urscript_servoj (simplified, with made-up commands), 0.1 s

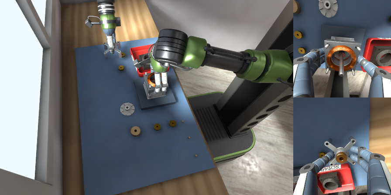R joints 9 23 66 40 -91 86, 604 -231 80, 0 0 -100, -9 -100 0, 37, tips 0 -27 145, 12 27 146, -12 27 146. L joints -21 5 92 37 -83 111, 471 0 95, -1 0 -100, 0 -100 0, 69, tips 0 42 145, 12 -45 147, -12 -44 147. Torso joints 700. Base. Camera 630 395 637, -16 -51 -84, -97 24 4
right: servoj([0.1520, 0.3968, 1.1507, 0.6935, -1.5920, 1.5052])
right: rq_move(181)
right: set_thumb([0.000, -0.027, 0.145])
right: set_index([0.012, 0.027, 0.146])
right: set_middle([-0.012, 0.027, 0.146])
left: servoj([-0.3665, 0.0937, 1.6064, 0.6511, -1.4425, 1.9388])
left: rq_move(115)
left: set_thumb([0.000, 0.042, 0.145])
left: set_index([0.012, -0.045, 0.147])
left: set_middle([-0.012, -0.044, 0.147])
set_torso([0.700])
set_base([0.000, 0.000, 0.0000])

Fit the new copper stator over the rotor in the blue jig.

right: servoj([0.1521, 0.3957, 1.1530, 0.6937, -1.5927, 1.5057])
right: rq_move(211)
right: set_thumb([0.000, -0.017, 0.142])
right: set_index([0.012, 0.019, 0.144])
right: set_middle([-0.012, 0.018, 0.144])
left: servoj([-0.3673, 0.0935, 1.5607, 0.6549, -1.4043, 1.9106])
left: rq_move(144)
left: set_thumb([0.000, 0.008, 0.136])
left: set_index([0.012, -0.017, 0.142])
left: set_middle([-0.012, -0.016, 0.142])
set_base([0.000, 0.000, -0.0005])
